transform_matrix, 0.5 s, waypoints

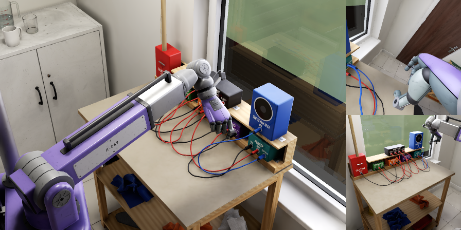R 643 169 1083, 9 5 -100, 24 -97 -3, 36, tips 15 10 113, 15 85 114, 6 36 87, -8 31 78, -18 32 70. Base. Camera 146 -916 2053, 23 76 -61, 96 -29 0
matrix: 0.967 0.239 0.086 0.643 0.235 -0.971 0.049 0.169 0.095 -0.027 -0.995 1.083; gripper: 0.036; thumb: 0.015 0.010 0.113; index: 0.015 0.085 0.114; middle: 0.006 0.036 0.087; ring: -0.008 0.031 0.078; little: -0.018 0.032 0.070
base: 0.000 0.000 0.000

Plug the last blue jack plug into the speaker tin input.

matrix: 0.967 0.240 0.080 0.634 0.237 -0.970 0.047 0.167 0.089 -0.027 -0.996 1.088; ring: -0.009 0.032 0.077; little: -0.018 0.032 0.071
